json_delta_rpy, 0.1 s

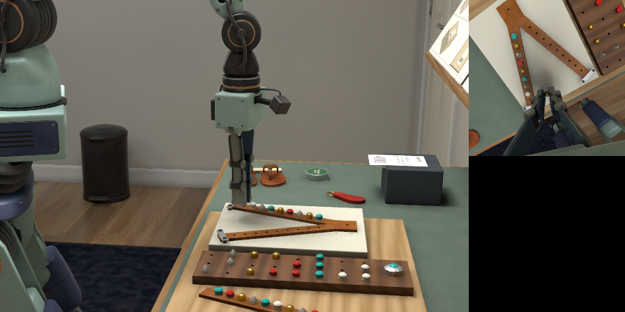R 396 -121 81, 1 -1 -100, -57 -82 0, 11. Base. Camera 119 -1340 498, 20 94 -27, 98 -21 0

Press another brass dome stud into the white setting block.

{"arm": {"position": {"x": 3.9, "y": 11.1, "z": -1.1}, "rotation": {"roll": 0.1, "pitch": 0.0, "yaw": -1.5}, "grip": 0.00}}
